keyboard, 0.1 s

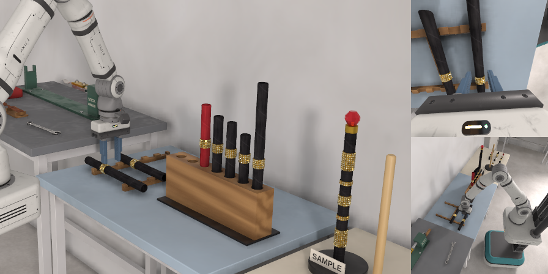R -268 650 1888, 0 100 0, -75 0 -66, 37. Camera 720, 1 29 96, 100 -3 0

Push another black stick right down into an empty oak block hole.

> f12
